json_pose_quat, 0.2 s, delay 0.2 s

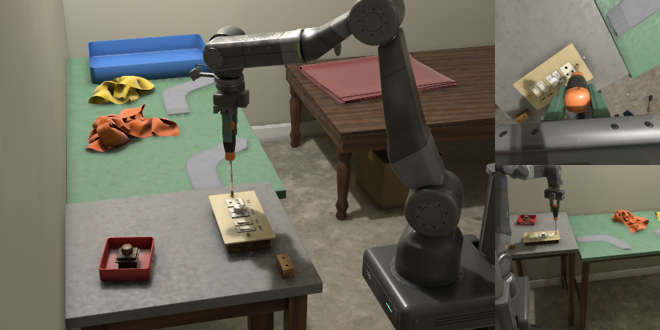R 455 -316 212, 0 0 -100, -47 -88 0, 31. Base. Camera 758 1290 960, -19 -87 -45, -98 21 -1
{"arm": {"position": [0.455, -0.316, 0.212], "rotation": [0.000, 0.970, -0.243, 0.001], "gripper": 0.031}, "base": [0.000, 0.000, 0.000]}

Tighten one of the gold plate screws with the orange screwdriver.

{"arm": {"position": [0.453, -0.317, 0.210], "rotation": [-0.004, 0.756, -0.654, 0.000], "gripper": 0.022}}
